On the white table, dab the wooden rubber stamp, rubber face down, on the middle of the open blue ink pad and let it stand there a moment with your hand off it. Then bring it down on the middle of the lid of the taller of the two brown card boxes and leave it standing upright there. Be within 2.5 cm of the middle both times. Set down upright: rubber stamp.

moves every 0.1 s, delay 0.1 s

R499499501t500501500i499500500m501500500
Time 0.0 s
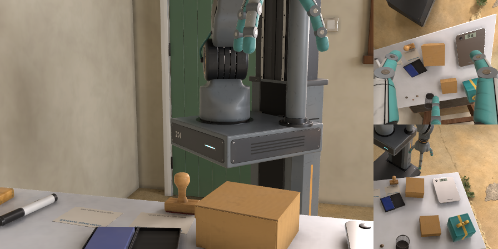C510 R531500424500600500549500413142t500418647i571541647m429541647e526429503

R497502503t500512500i490494500m510494500
R493506505
R486513509t500511499i491495499m509495499
R479520513t500507499i491495499m509495499
R472528518t500506500i490495500m510495500
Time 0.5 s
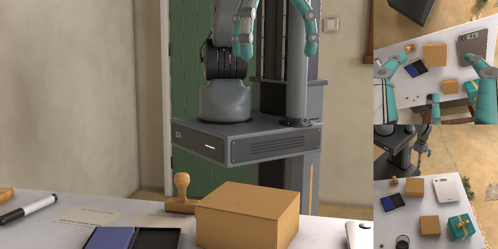C510 R528502426500600500549500413122t500431647i560534647m440534647e526429503

R466535522t500505500i490494500m510494500
R462540525t500506500i489494500m511494500
R460542526t500507500i490494500m510494500
R459543526t500508500i490494500m510494500
R459543526t500508500i490494500m510494500
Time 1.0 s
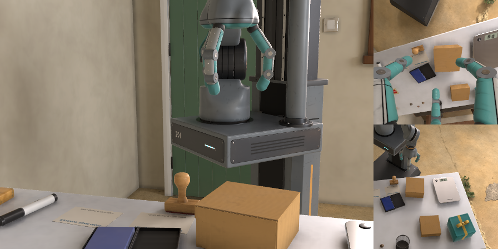C510 R514517434500600500550500413092t500441646i545526647m455526647e520427507

R461545526t500508500i490494500m510494500
R463547524t500509500i490494500m510494500
R469548521t500510500i490494500m510494500
R475547516t500512500i491495500m509495500
R483542512t500512500i496497500m504497500
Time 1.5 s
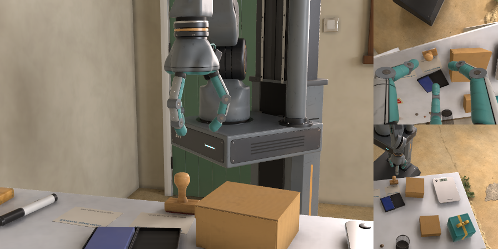C510 R499536443500600500549500413061t500455647i530518647m470518647e513428506

R490537508t500512500i497498500m503498500
R494528505t500503499i494497498m506497498
R498520503t500513496i480488492m520488492
R499512501t500505499i494497498m506497498
R500506501t500517495i484491492m516491492
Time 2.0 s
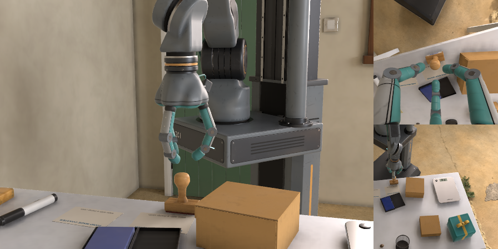C510 R496550445500600500549500413030t500470645i517510643m483510643e509432500

Rt500498502i511507504m489506504
Ri511506504m489506504
hold
hold
hold
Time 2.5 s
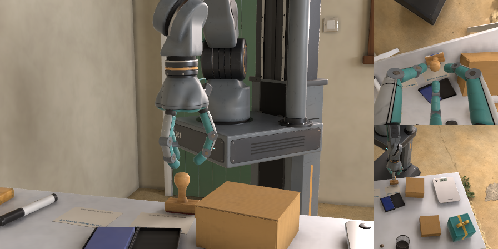C510 R496551445500600500549500413041t500471646i524514646m476514646e509433500

hold
R499498502
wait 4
R500504501
R499511501
R499521501
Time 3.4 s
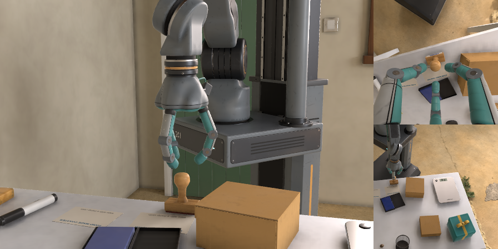C510 R496551445500600500549500413043t500471646i526515646m474515646e509433500

R499528501
R499531501
R499529501
R499523501
R499516501
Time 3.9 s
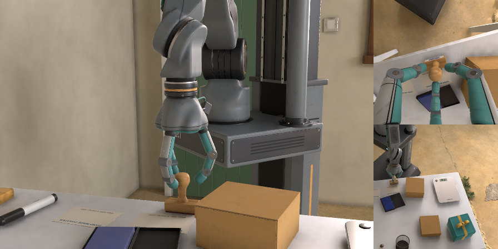C510 R495561445500600500549500413043t500471646i526514646m474515646e507438494

R499508501
hold
hold
hold
Rt500505500i495498500m505498500
Rt500511500i490495500m510495500
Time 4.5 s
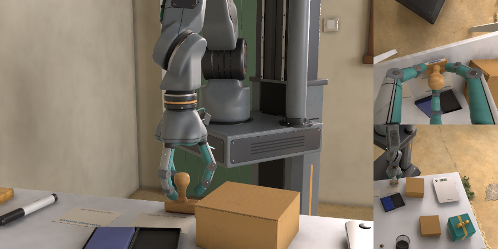C510 R495565445500600500549500413043t500471646i526514646m474515646e507440492

Rt500511500i490495500m510494500
Rt500511500i490494500m510494500
Rt500502499i497498499m503498499
Rt500505498i493496497m507496497
Rt500501500i499499500m501499500
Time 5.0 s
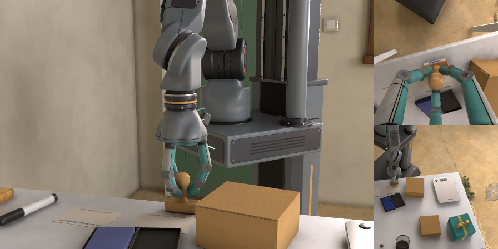C510 R495565445500600500549500413017t500483646i514508646m486508646e507440492

Rt500505499i495497498m506497498
Rt500507497i491494495m509495495
Rt500509496i488493493m512493493
hold
Rt500509496
hold
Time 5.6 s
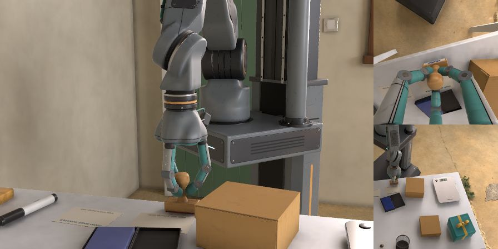C510 R495565445500600500549500413011t500486645i511507645m489507645e507440492

hold
R500496501
R500491501
R499486500500502500500
R498481499500506500500
R496476496500512500500
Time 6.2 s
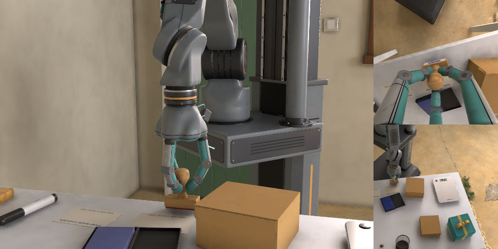C510 R495563445500600500549500413010t500486645i511507645m489507645e507439493

R494472493500518500500
R490473489500522500500
R487475484500524500500
R483481481500525500500
R481486478500525500500
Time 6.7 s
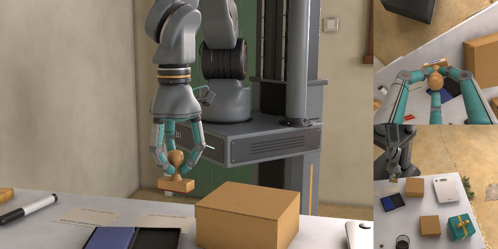C510 R492553441500600500524500403010t500486645i511507645m489507645e507436496

R480490477500525500500
R480493475500525500500
R480496475500525500500
R479498475499525500500
R479499475499524500500
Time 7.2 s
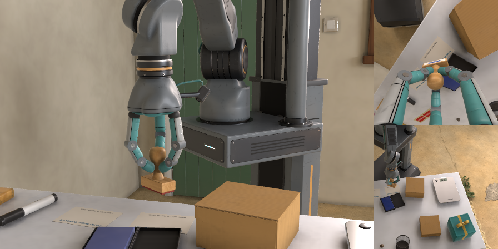C510 R484550430500600501489501401010t500486645i511507645m489507645e503441492

R479499475499524500500
R479499475500524500500
R479500475500525500500
R480501475500525501500
R480503475499525501500
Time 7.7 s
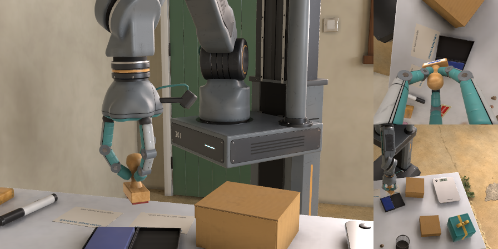C510 R476550420501600501456501410010t500486645i511507645m489507645e499449486

R481506476499525501500
R481510477499524500500
R484514481500521500500
R487516485500517500500
R492516491500511500500
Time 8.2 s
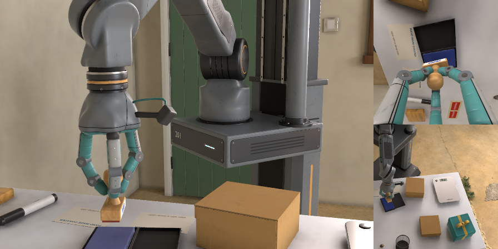C510 R469554410500600501429501429010t500486645i511507645m489507645e494460479

R495514495499506500500
R498511498
R499508500
R500504501
hold
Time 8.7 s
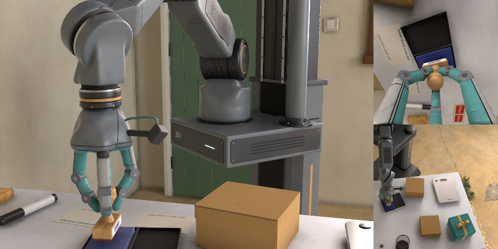C510 R467559408500600500424500435010t500486645i511507645m489507645e493466476

hold
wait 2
R500501501
R500503501
R500506501
R500506501i490494495m510494495
